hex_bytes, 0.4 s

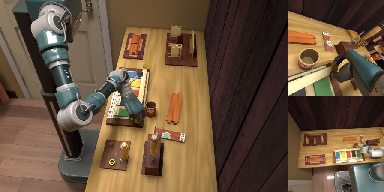R -30 1033 811, 2 100 0, 61 -2 -79, 22, tips 16 29 124, 24 65 126, 7 67 126, -10 43 56, -22 42 51. Base. Camera 1094, 0 74 68, 100 0 0

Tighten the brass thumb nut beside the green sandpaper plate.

7F97F88028088074B9A3B7F57A78037F88678057FA84E8028037EF81D8008008007FC7FE7FE
